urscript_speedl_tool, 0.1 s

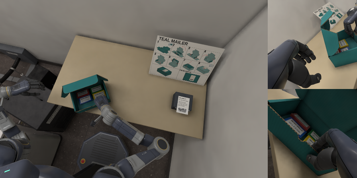R -225 981 219, -12 98 17, -57 -21 79, 0, tips 16 41 123, 21 53 126, 4 50 124, -12 46 122, -28 49 109. L -572 861 271, 48 87 10, -73 46 -51, 37, tips 15 -21 124, 21 -72 125, 4 -72 125, -12 -73 122, -27 -75 109. Base. Camera 1883, 0 95 32, 100 0 0

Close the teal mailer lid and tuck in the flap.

speedl(in_tool([-0.006, -0.060, -0.014, 0.00, -0.06, 0.35]), a=5) # right
rq_move(255) # right
set_thumb([0.000, 0.000, 0.000]) # right
set_index([0.000, 0.000, 0.000]) # right
set_middle([0.000, 0.000, 0.000]) # right
set_ring([0.000, 0.000, 0.000]) # right
set_little([0.000, 0.000, 0.000]) # right
speedl(in_tool([0.000, 0.000, 0.000, 0.00, 0.00, 0.00]), a=5) # left
rq_move(157) # left
set_thumb([0.000, 0.000, 0.000]) # left
set_index([0.000, 0.000, 0.000]) # left
set_middle([0.000, 0.000, 0.000]) # left
set_ring([0.000, 0.000, 0.000]) # left
set_little([0.000, 0.000, 0.000]) # left
set_base([0.000, 0.000, 0.00])
